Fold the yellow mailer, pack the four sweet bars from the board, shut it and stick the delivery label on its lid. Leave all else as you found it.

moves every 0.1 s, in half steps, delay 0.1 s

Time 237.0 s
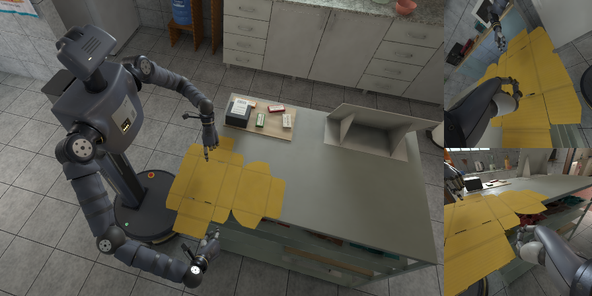C556 R486786328471574561590500543000t533578595i529610622m506540564r490538559l478537554e408733314 L489772431511599504495496600000t533422595i529391622m506460564r490462559l478463555e452748520

R508514506517502516500 L520496427510510493500
R507518517509500510500 L513502452507506496500
R507520525 L507510473503504497500
R510512533 L503522489501502498500
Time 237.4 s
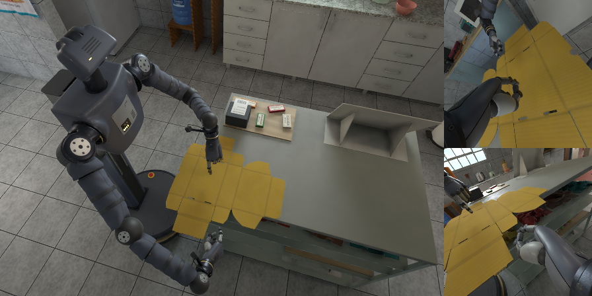C556 R488789331463560571590505543000t533578595i529610622m506540564r490538559l478537554e423732322 L494772415517598513502486599000t533422595i529391622m506460564r490462559l478463555e463748500

R508506535 L499530498
R506500521 L499530502
L499526504
L500522506
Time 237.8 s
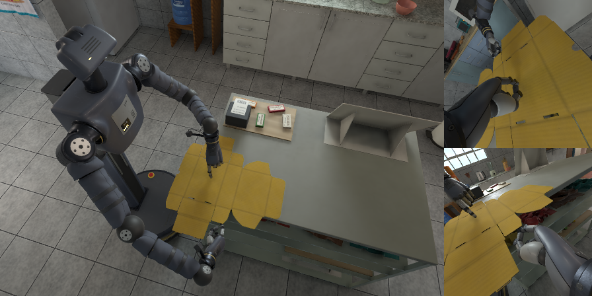C556 R489790337462560571590506543000t533578595i529610622m506540564r490538559l478537554e421734322 L495778414518598513502486599000t533422595i529391622m506460564r490462559l478463555e461750501

L498526509
L498532509
L501538510i501501500
hold
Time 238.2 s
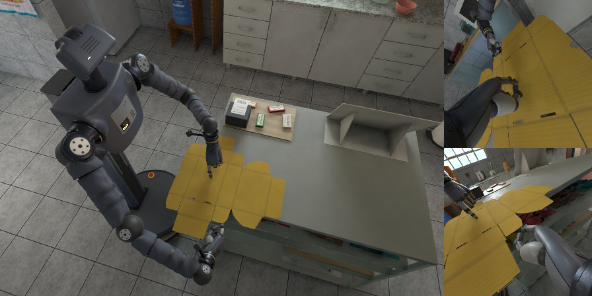C556 R489790337463560571590505543000t533578595i529610622m506540564r490538559l478537554e421734322 L494779415518598508503491600000t533422595i528388621m506460564r490462559l478463555e458750504

L501534504513500500500i501504501
Li502505502
Li502504502
hold
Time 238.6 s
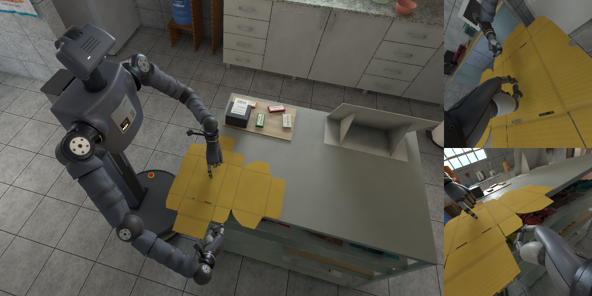C556 R489790337463560571590505543000t533578595i529610622m506540564r490538559l478537554e421734322 L495779416518598506503493600000t533422595i528386619m506460564r490462559l478463555e458750505

Li502505502
R505504496 Li502506503
R507506496 Li502507503
Li502508503
Li502509503
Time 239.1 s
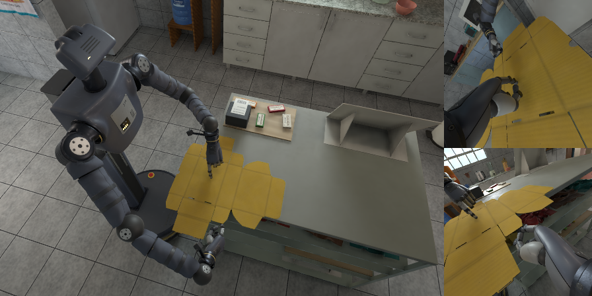C556 R489790337463560571590505543000t533578595i529610622m506540564r490538559l478537554e422734323 L495779416518598506503493600000t533422595i528387620m506460564r490462559l478463555e458750505

Li502510503
Li502510504
R503496497
R506478500 Li503510504
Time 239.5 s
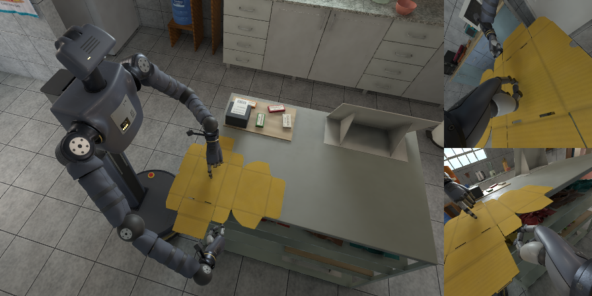C556 R489790337463560571590505543000t533578595i529610622m506540564r490538559l478537554e421734322 L495779415518598506503494600000t533422595i528388620m506460564r490462559l478463555e458750505

R509462503 L499532504i502511503
R511454509 Li502510503
R511452517 Li502511503
R512456528e482494482 Li502511504
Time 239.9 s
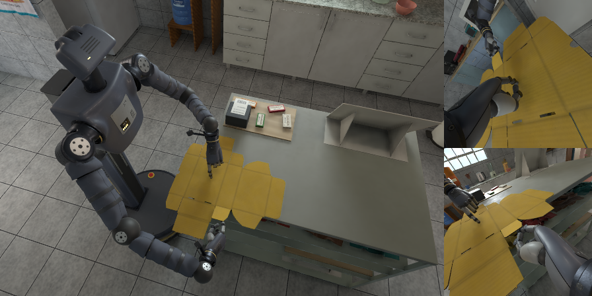C556 R490783338463560570590505543000t533578595i528609622m506540564r490538559l478537554e418734319 L495779415518598506503494600000t533422595i529388621m506460564r490462559l478463555e458750505

R515462535i501501499 Li502512504
R517470543
R519482549i501502499
R519494551 Li502513504
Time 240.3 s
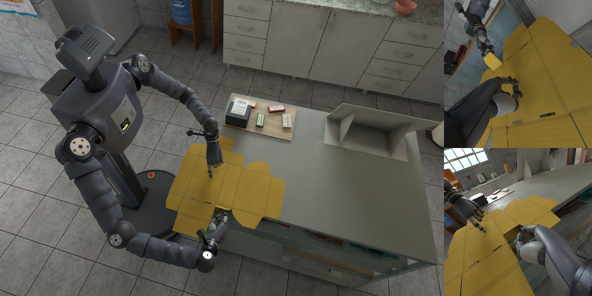C556 R493773347463560570590506543000t533578595i528609621m506540564r490538559l478537554e414734317 L495779415518598506503494600000t533422595i529388621m506460564r490462559l478463555e458750505

R519508551496500499500i501502499
R517520549489500499500
R516526545485502500500i501502499 Li502514504
R512530534484502501500i501501500
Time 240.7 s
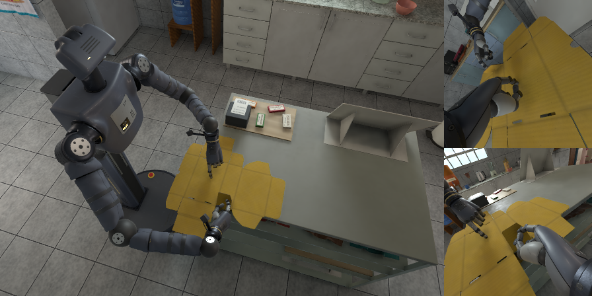C556 R496774357463563568590507543000t533578595i529610621m506540564r490538559l478537554e415735319 L495779415518598506503494600000t533422595i529389621m506460564r490462559l478463555e458750505

R509530522485502500500
R507522510490502501500 Li502514504
R504508501
R501490489504500501500 Li502515504
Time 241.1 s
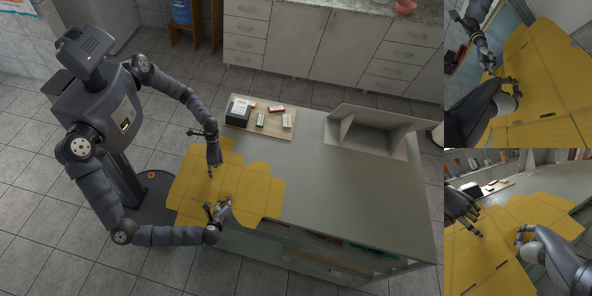C556 R497780362464570561591511540000t533578595i530610621m506540564r490538559l478537554e415736320 L495779415518598506503494600000t533422595i529389621m506460564r490462559l478463555e458750505

R499478477511498501500
R495474464515498500500 Li502515505
R493476456516498499500i499499501
R489486449515498502500 Li502515505
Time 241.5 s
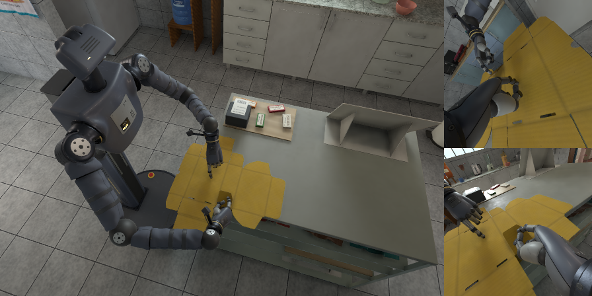C556 R496775357464565567591508542000t533578595i530611621m506540564r490538559l478537554e414735319 L495779415518598506502494600000t533422595i529389621m506460564r490462559l478463555e458750505

R490494447511498501500i499499500
R490502447 Li502514504
R491506455502500501500
R495506476
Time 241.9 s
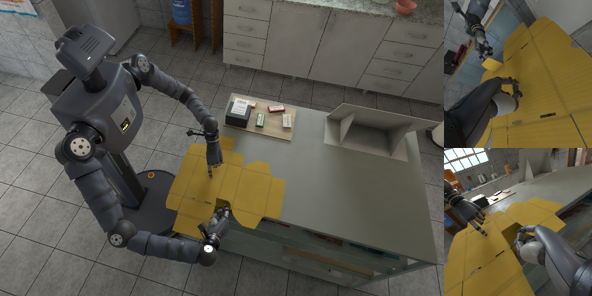C556 R493773346463561570590505543000t533578595i529609621m506540564r490538559l478537554e414734317 L495779415518598506502494600000t533422595i529389622m506460564r490462559l478463555e458750505

R502506493
R504504499
hold
Li501514503
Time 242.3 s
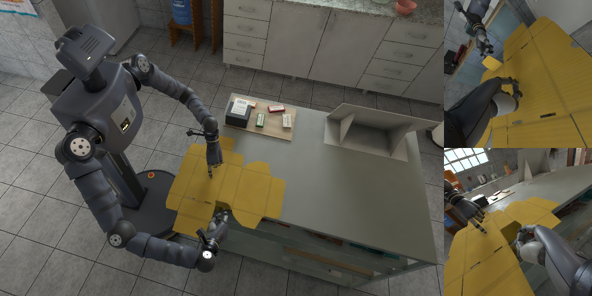C556 R492773345463560571590505543000t533578595i529610621m506540564r490538559l478537554e414734317 L495779415518598506502494600000t533422595i529389621m506460564r490462559l478463555e458750505

hold
R510522497 Li501515503
R516546497
R519558501 Li501516504
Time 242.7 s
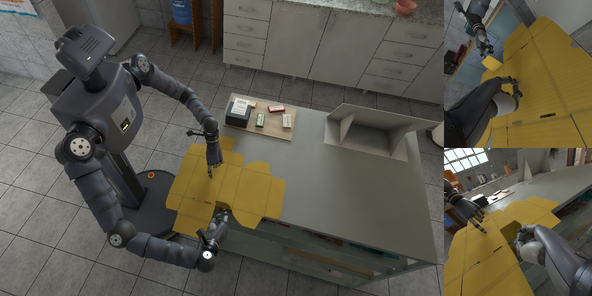C556 R493775344463560571590505543000t533578595i529610621m506540564r490538559l478537554e415734318 L495779415518598506502494600000t533422595i529389621m506460564r490462559l478463555e458750505

R517558501 Li502515504
R512550507
R510540514502500501500
R510526520507500502500 Li501515505
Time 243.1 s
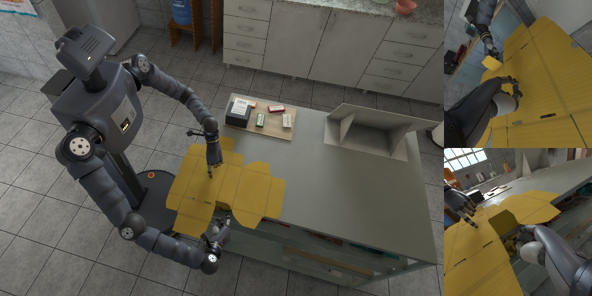C556 R495788346463560571590505543000t533578595i529610621m506540564r490538559l478537554e425735326 L495779415518598506502494600000t533422595i529390620m506460564r490462559l478463555e458750505

R512512526511500503500
R511496522516500504500 Li501516505
R508484514520502504500
R507476510518502503500 Li501517505
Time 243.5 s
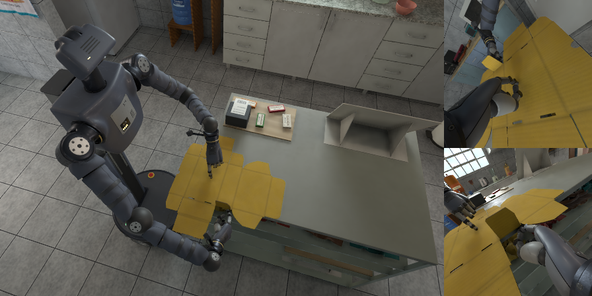C556 R497788351462551577590503543000t533578595i528609621m506540564r490538559l478537554e430734331 L495779415518598506502494600000t533422595i529389621m506460564r490462559l478463555e458750505

R505468511513500502500
R502460512509498502500e470508478
R494456514
R484456517i506503499
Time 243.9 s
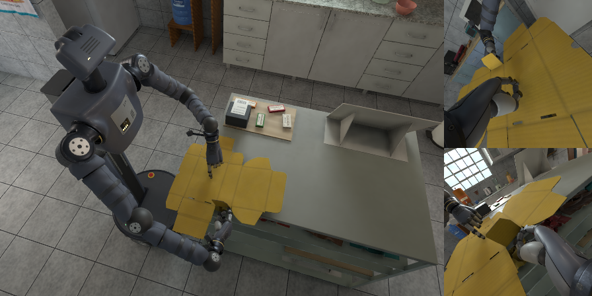C556 R497781352461544581590502543000t533578595i524607622m506540564r490538559l478537554e424736327 L495779414517598505503494600000t533422595i529391622m506460564r490462559l478463555e458751505

R472456519i507503499
R463462517i508503499
R461470516i506502500 Li501515504
R461480516i506500500
